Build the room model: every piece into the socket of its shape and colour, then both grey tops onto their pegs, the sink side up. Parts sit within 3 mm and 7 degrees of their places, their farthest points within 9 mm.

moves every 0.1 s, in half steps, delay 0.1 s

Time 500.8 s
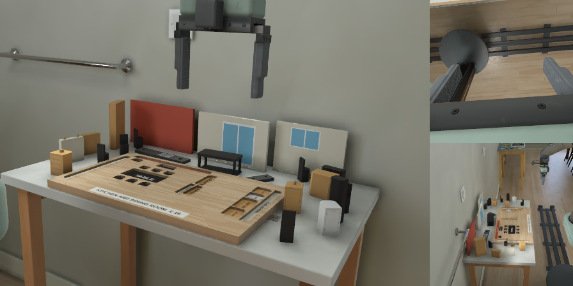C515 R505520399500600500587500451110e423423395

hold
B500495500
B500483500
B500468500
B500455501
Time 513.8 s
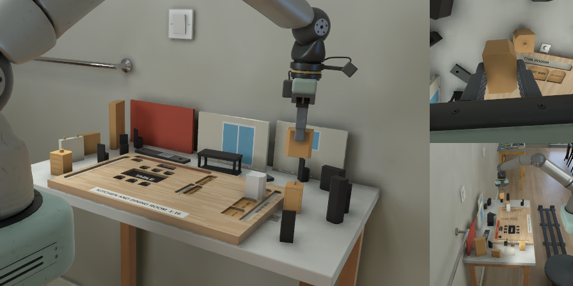C515 R550552469500600500485500401037e475461434

R449496472500418500500
R448498470498416501500
R447500468498416501500
R444504468500418500500
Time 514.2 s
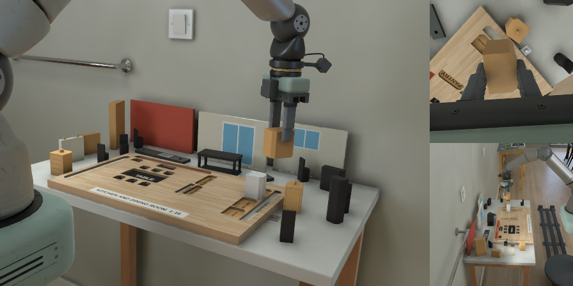C515 R538552463500600500548500412037e470449426

R434516463500422500500
R432532463500432500500
R454566475498460501500
R481594489
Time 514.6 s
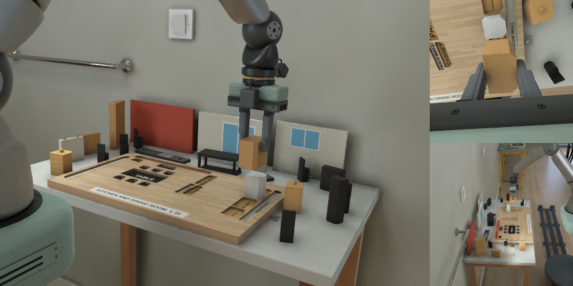C515 R524557455501600501586500449037e466440417

R496588498e528538534
R500558500e520530525
R500530500e510514512
Re503504503
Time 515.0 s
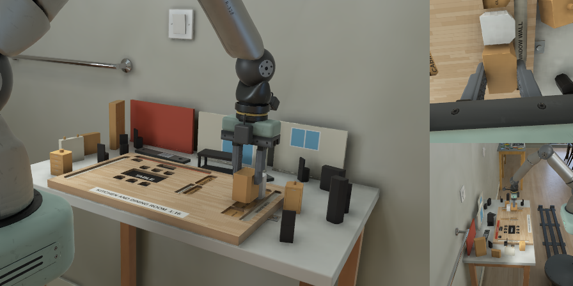C515 R523574455500600500587500451037e471447423

hold
hold
R500502500
R500506500
R500512500
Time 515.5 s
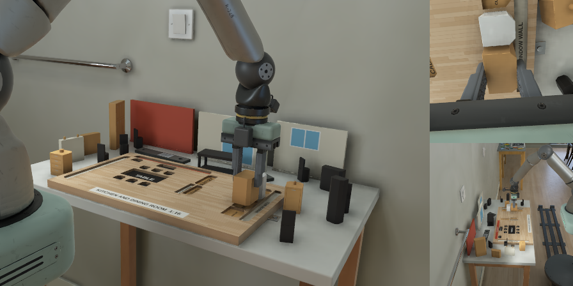C515 R523574455500600500587500451037e472448423

R500516500
hold
R500502500
hold
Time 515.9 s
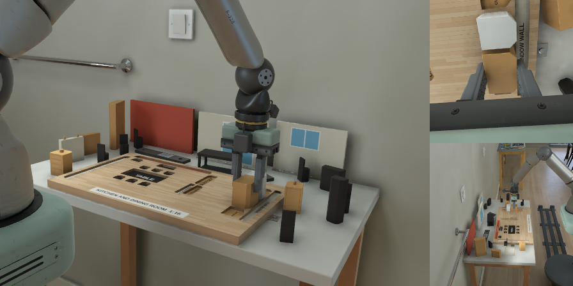C515 R523577455500600500587500451037e473450424

hold
R500500500501500502510
R500500500501500502509
hold
hold
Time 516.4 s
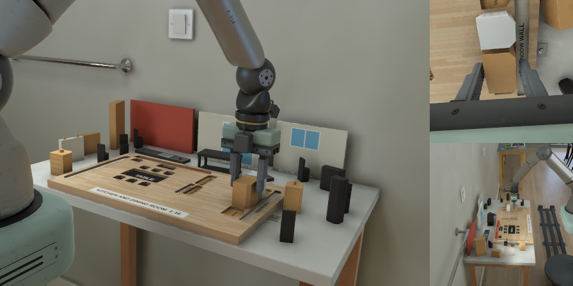C515 R523577454499600500587501451046e473449424

hold
hold
R500470500500494500500
R506438501500486500500
R531426503500460500500
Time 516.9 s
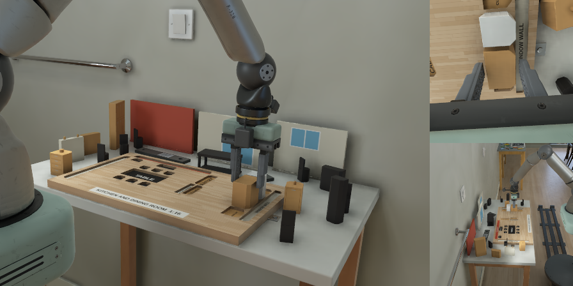C515 R523572455499600500589501454046e472448423

R562432510500432500488
R583460511500420500500
R588488511500416500485
R587508512500414500500
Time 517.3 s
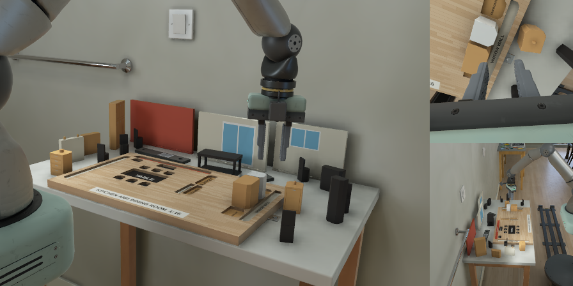C515 R537561457500600500600500503024e477446416

R584514512500414500497
R584518512502414499500e563558496
R587522512502414499500e564566497
R594526515502416499500
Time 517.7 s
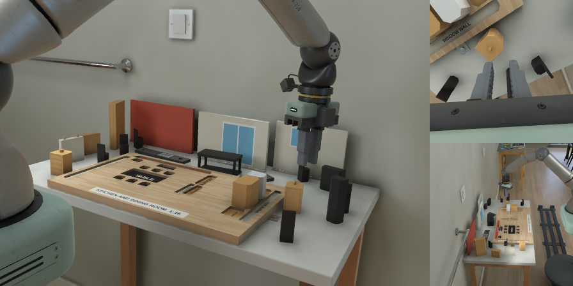C515 R556564459499600500577501564021e491457414

R598530514502422499500
R580530510500444500500
R555524507500470500500
R528514506502488499500
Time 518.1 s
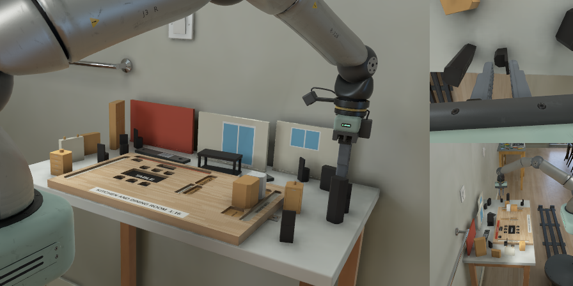C515 R575570462499600500537501593021e505477414

hold
hold
hold
R498518501500502500500
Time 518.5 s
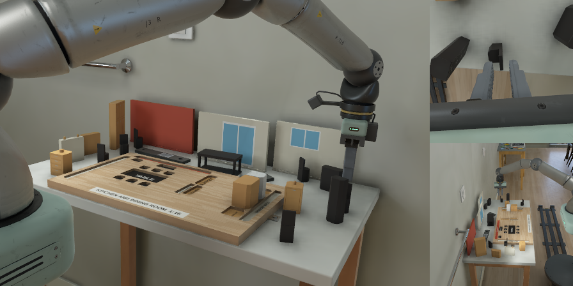C515 R577571462500600500534500594021e507481414

R497534500500504500500
R498540501
R500532500
R500520500
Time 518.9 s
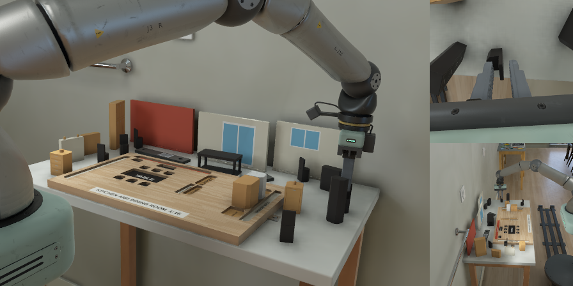C515 R577578462500600500535500593021e508484415

hold
R500500500
R500500500499500498479
hold
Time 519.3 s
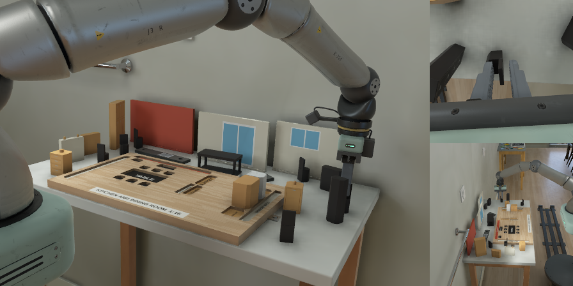C515 R577580462500600500536500593019e509486415

R500498500500500500500
hold
R500500500
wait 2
R496470501
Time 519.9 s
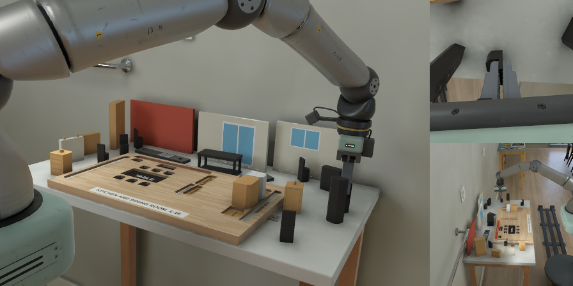C515 R577580462500600500536500593004e508485415

R488438504
R461420516
R433422525
R408438535500502500500
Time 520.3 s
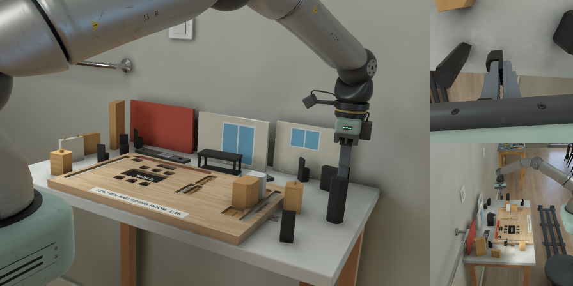C515 R573569464500600500536500593004e505476414

R395462538500504500500
R389482543498506501500
R386490543498506501500
R386498543501506502500
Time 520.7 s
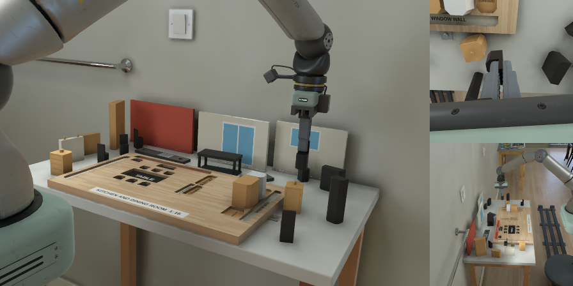C515 R551559472501600500538500592004e492460416

R386500543501506502500
R386500543500508500500e439470526
R387500544500508500500
R386502543500506500500
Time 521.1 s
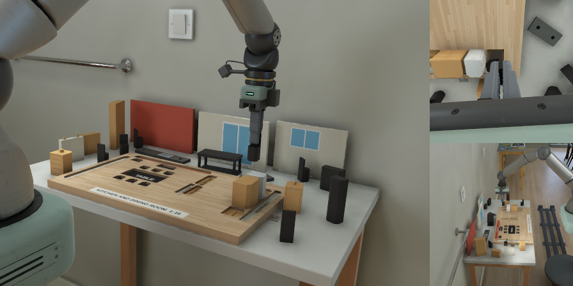C515 R525559482500600500543500590004e479451421

R387508542498506501500
R386514543498506501500
R389520543500504500500
R394534541
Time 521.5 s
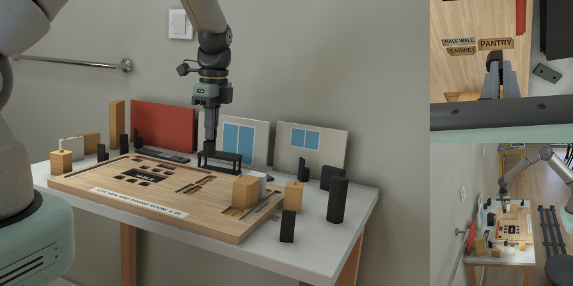C515 R499560491500600500548500588004e467448426

R408548535501502502500
R439552523
R470548511
R491530502
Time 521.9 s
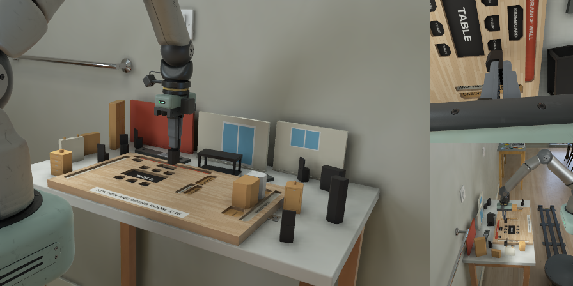C515 R480570499500600500549500587004e460451434

hold
hold
R500500500
hold
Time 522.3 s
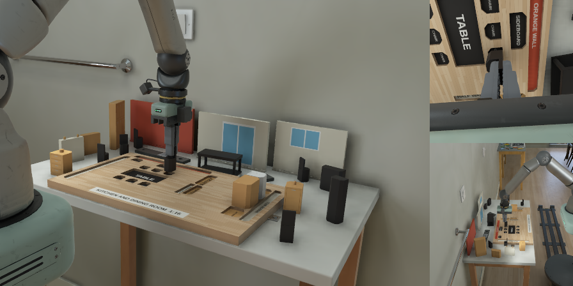C515 R479573499500600500549500587004e460453436

R500504500
R498508501
R498514501
R500516500
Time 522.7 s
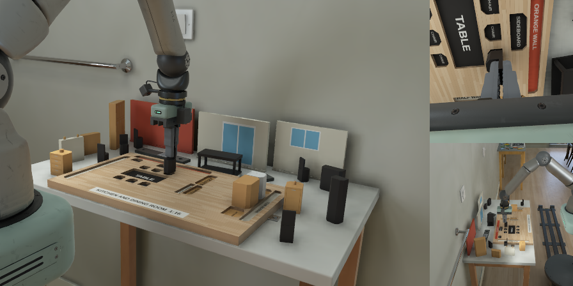C515 R478575499500600500549500587004e460453436

R502510499
hold
hold
hold
R500500500500500500510
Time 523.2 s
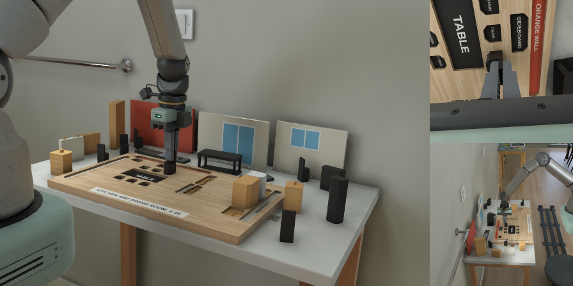C515 R479577499500600500549500587004e460455437

R498500501500500500509
hold
R500500500
hold
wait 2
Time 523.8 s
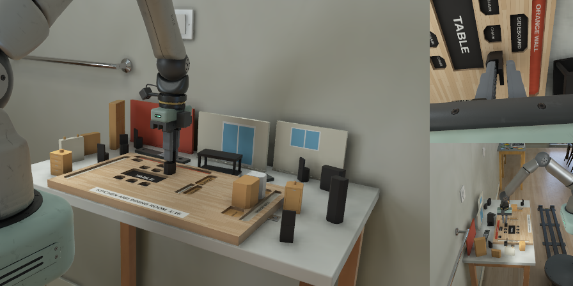C515 R479577499500600500549500587013e460455437

R500470500
R504436502
R519410511500498500500
R539406523500496500510
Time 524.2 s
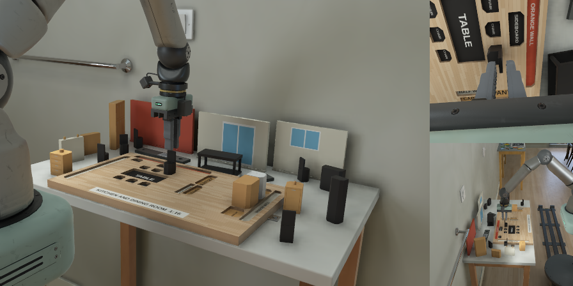C515 R479567499500600500549500587013e459451434

R567426539500494500500e516506500
R590456551498492501518
R599490559498490501500
R595518555500490500518
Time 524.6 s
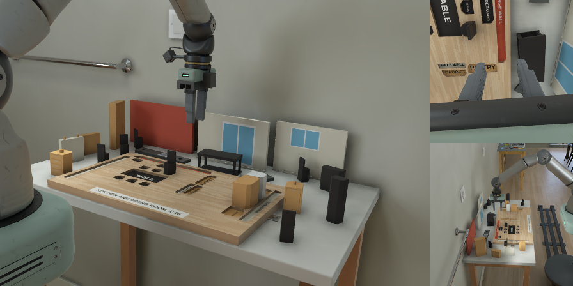C515 R495553509499600500544500590041e463452433

R569560542502494499500
R544594526502496499509
R520590512
R505564503
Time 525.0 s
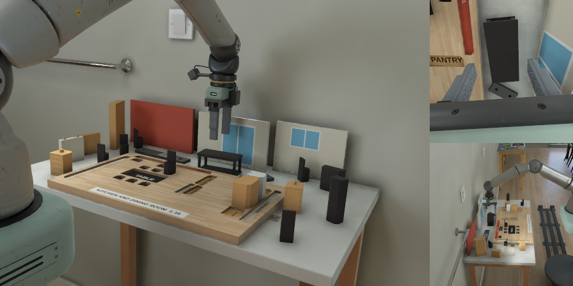C515 R509567517499600500540501592068e473470442

R500532500
R500512500
hold
hold
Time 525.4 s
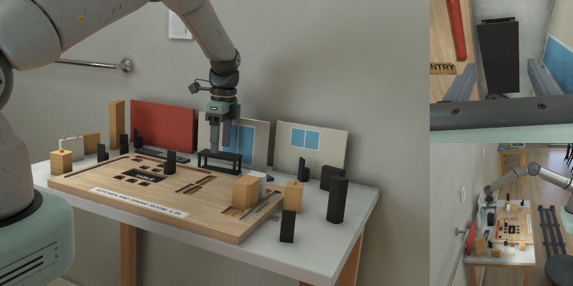C515 R509574517500600500540500592068e475475444

R500516500500498500500
R500534500
R500540500
R500532500
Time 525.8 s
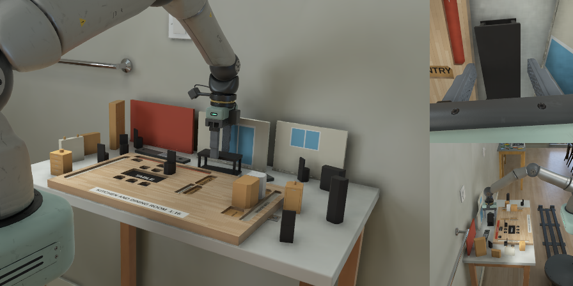C515 R509578517500600500539500592068e475477444

R500516500
R500506500
hold
R500500500499500498472
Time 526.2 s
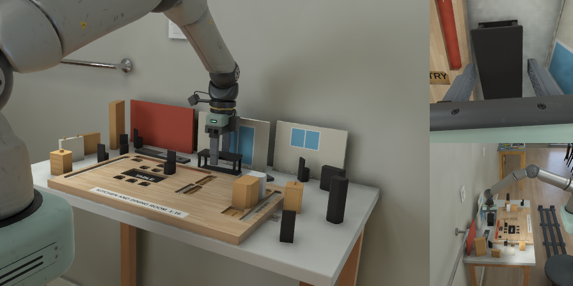C515 R509582517500600500539500592068e476479445

hold
R500500500
hold
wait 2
R496470498
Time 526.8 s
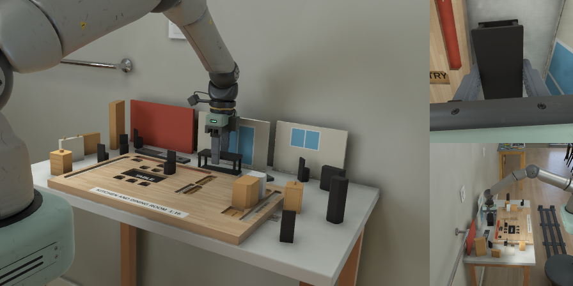C515 R509582517500600500539500592051e475479446

R488438494
R464418480
R440416466
R418428455500502500500
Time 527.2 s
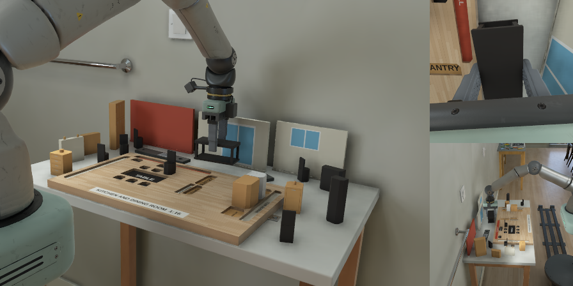C515 R506571515501600500539500592051e472470442

R406446447498506501500
R401460444498510501500
R397470442500512500500
R397490442500510500500
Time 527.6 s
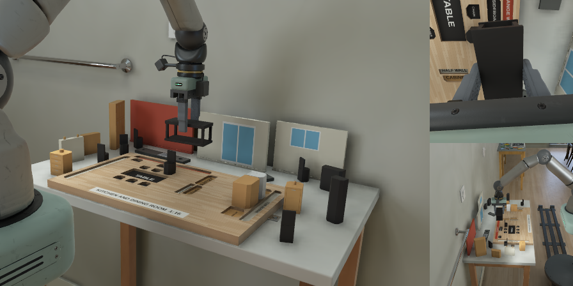C515 R486558504501600500543500590051e461450432

R402514445498508501500
R429554459498506501500
R460588478
R483588491
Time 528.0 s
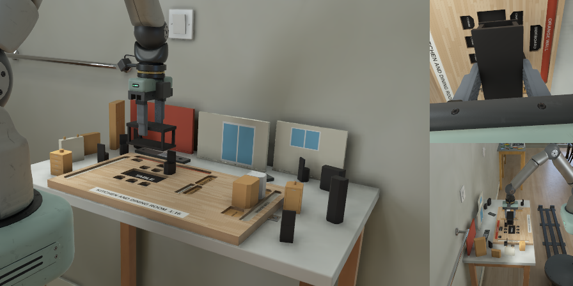C515 R466561492501600500549500587051e451442427

R495562497e501530533
R500530500
hold
hold
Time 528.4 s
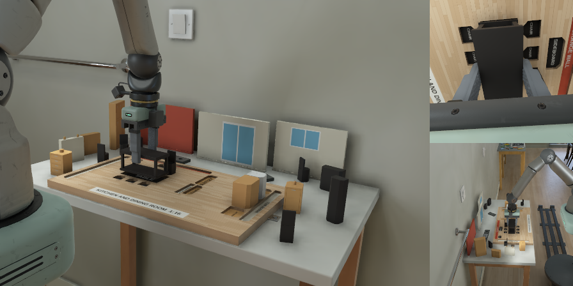C515 R463576491500600500549500587051e451448434

hold
R500504500
R500508500
R500512500
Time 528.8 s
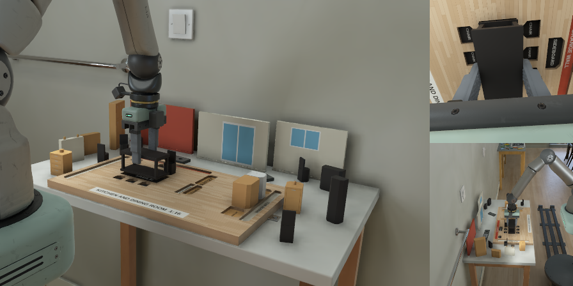C515 R464576491500600500549500587051e452448434

R502516499
hold
R500504500
hold
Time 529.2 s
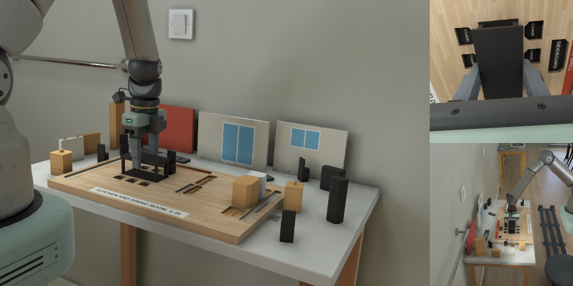C515 R464579491500600500549500587051e452450435

hold
R500498500500500500510
R500498500500500500509
R500500500
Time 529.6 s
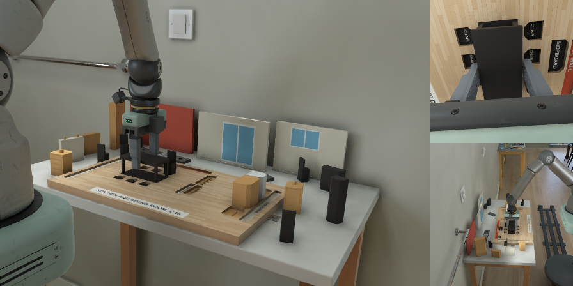C515 R464578491500600500549500587061e452450435

hold
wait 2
R500472500
R494444505
R466446525500498500500
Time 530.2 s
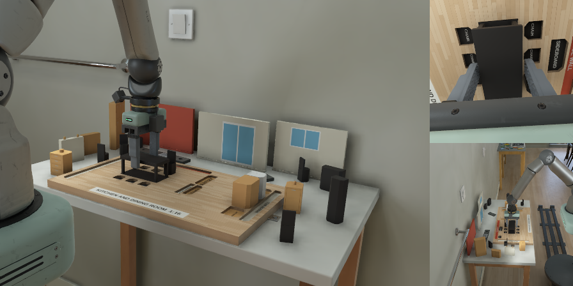C515 R464576491500600500549500587060e452448434

R434464553500494500481
R414482569500490500500
R409494573500490500465
R408502574500490500500
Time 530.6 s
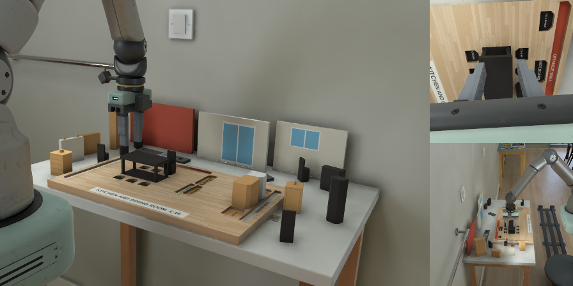C515 R451567501500600500545500589041e445447435

R413504570500492500500
R433506554500494500500
R456510535
R480506516
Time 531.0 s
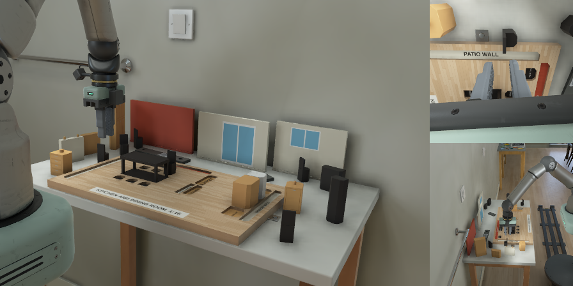C515 R433568516501600499539500592021e437455444

R493502503
hold
hold
R501522502501510502500
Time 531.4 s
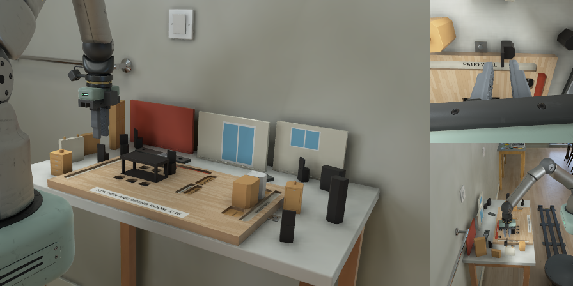C515 R430569518500600500539500592021e435457445

R500542503501520502500
R498550501500514500500
R500542500
R500524500
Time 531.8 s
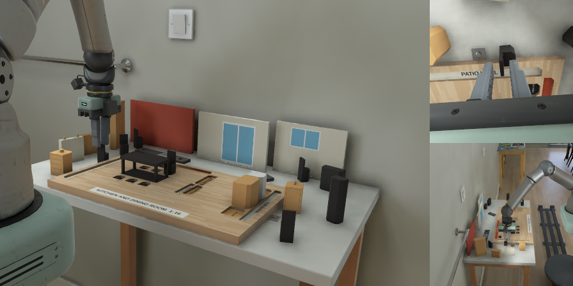C515 R430576518500600500547500588021e435461448

R500508500
hold
R500500500500500500479
hold
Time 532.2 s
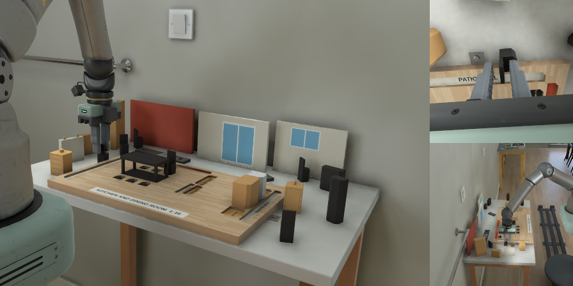C515 R430580518500600500547500588021e435462449

hold
hold
hold
hold
R500472500
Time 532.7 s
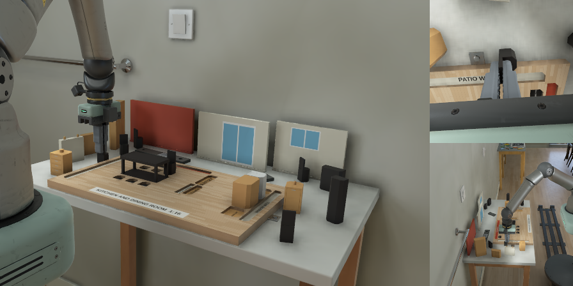C515 R430579518500600500547500588004e435462449

R502442499e494466477
R506414488
R513404474
R527414450
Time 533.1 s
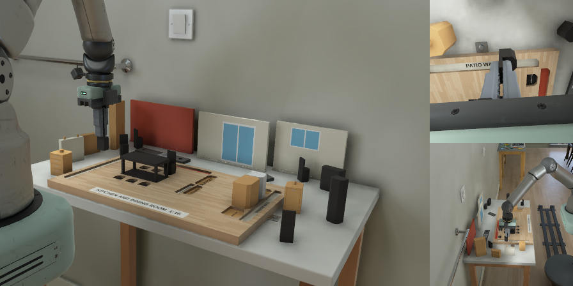C515 R431565516500600501547499588004e434455444

R539434428
R548458413498502501500
R552480405
R550508406
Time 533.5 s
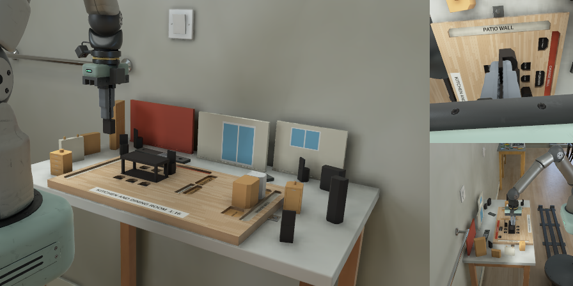C515 R440552500500600501548500588004e438441429

R546534414
R531568442
R514590473
R505582493
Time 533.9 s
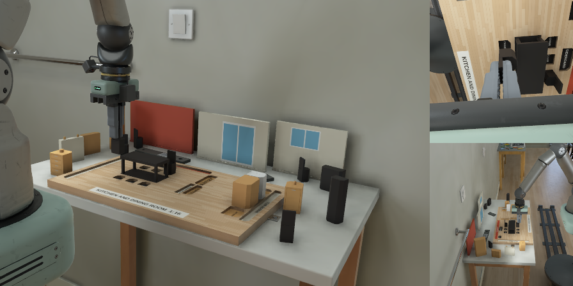C515 R448563484499600500548500588004e442436422

R500556497
R499528498
hold
hold
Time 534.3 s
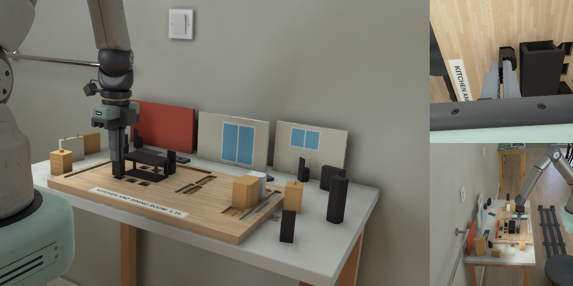C515 R448574483500600500548500588004e444442430

hold
R501504502500502500500
R501508502
R500514500
R500516500
